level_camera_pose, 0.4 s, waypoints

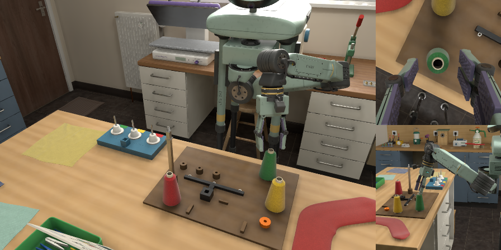R 235 537 738, 1 94 -33, -100 0 -3, 56. Base. Camera 1576, -2 53 85, 100 3 0
R559634434501594467400500497056 B500500500

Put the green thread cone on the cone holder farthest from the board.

R559644434501594467400500497056
